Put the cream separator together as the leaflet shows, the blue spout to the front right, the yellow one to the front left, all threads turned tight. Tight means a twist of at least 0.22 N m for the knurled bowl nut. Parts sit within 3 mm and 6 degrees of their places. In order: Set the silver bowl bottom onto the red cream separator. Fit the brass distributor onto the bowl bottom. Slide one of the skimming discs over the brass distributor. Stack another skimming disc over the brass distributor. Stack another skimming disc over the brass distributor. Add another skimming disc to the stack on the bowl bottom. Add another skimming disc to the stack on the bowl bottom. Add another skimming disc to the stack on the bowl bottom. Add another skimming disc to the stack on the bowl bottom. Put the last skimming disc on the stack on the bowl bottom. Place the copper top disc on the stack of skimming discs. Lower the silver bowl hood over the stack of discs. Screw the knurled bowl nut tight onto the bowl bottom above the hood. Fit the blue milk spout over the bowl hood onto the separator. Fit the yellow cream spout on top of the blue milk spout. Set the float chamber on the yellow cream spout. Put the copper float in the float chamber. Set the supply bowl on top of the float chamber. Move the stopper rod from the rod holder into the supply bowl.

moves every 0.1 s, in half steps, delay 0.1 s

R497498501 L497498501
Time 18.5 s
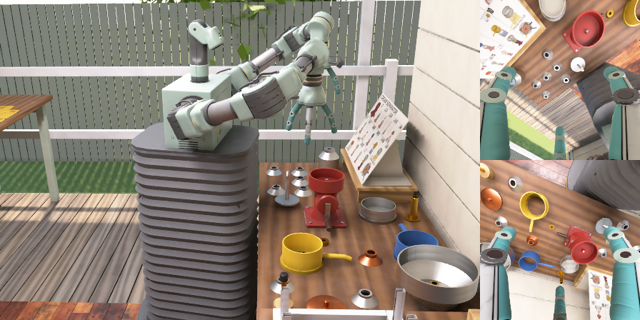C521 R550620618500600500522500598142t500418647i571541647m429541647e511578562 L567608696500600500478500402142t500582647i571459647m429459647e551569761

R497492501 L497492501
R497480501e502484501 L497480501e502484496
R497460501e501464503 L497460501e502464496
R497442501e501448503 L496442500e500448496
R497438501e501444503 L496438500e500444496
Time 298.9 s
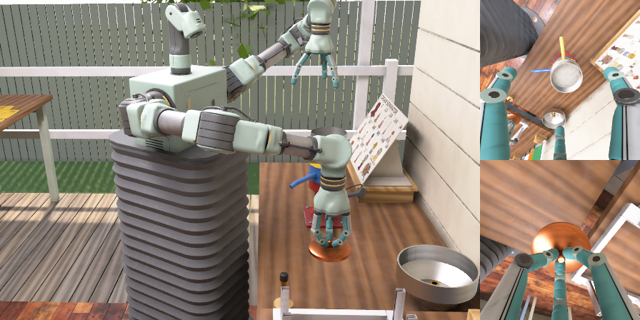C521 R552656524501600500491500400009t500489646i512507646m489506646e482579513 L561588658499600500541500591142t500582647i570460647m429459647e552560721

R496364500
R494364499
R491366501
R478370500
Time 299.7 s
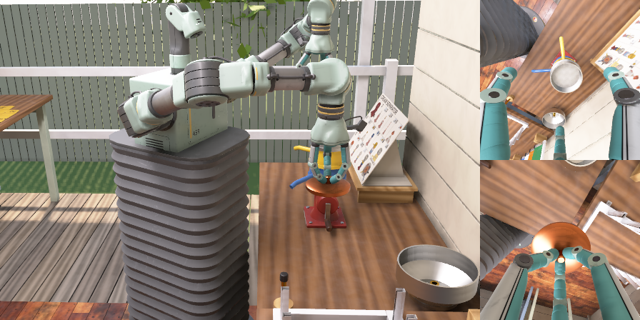C521 R545615524501600499491500400009t500489646i512507646m489506646e472555515 L561588658499600500541500591142t500582647i570460647m429459647e552560721

R429488498
R452496499
hold
hold
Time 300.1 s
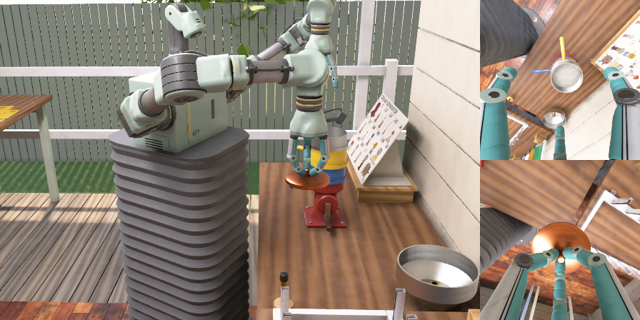C521 R534613524501600500491500400009t500489646i512507646m489506646e464554510 L560588658500600500541500591142t500582647i570460647m429459647e552560721

hold
hold
hold
hold
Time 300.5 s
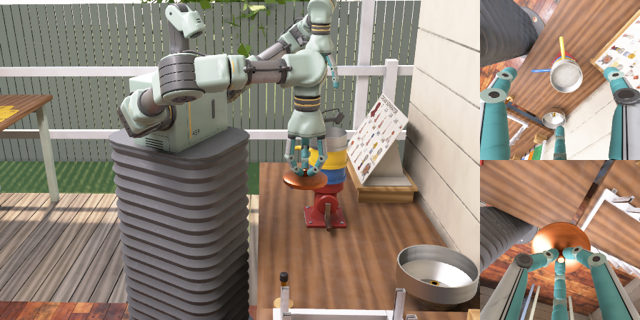C521 R534613524500600500491500400009t500489646i512507646m489506646e464554510 L561588658499600500541500591142t500582647i570460647m429459647e552560721

L496496500
hold
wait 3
B500499504
B500498511
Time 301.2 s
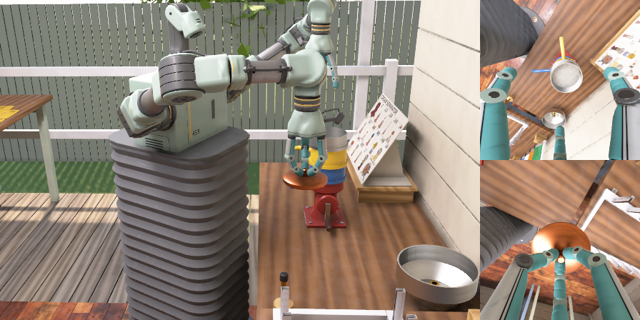C521 R534613524500600500491500400009t500489646i512507646m489506646e464554510 L561588658499600500541500591142t500582647i570460647m429459647e552560721

R496498500 B499496520
B499494528
B499492536
B499491544
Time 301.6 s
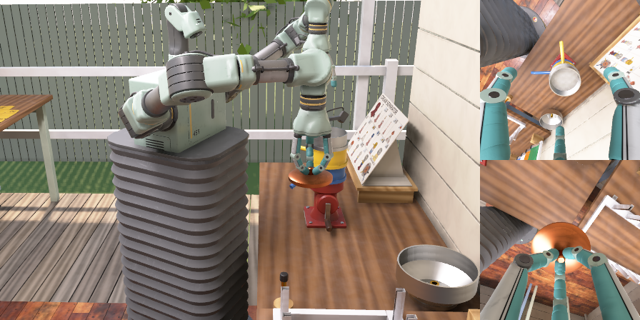C521 R540613528500600500497500400009t500489646i512507646m489506646e472554510 L558588664499600500535500594142t500582647i570460647m429459647e543560727

B498489551
B498488557
B498487563
B499486569
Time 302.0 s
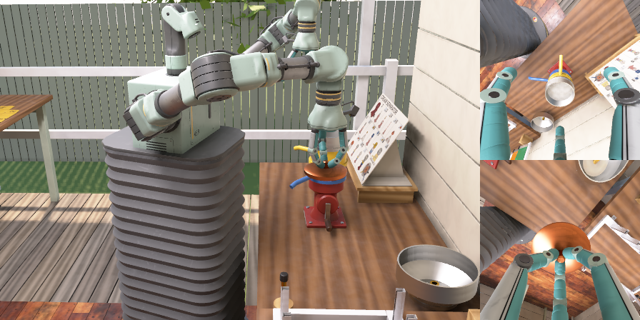C521 R552613540501600500512500401009t500489646i512507646m489506646e488554513 L549588677499600500521500598142t500582647i570460647m429459647e524560738

B499484574
L497496497501500498500 B498483578
L497496497 B498483582
B498482585
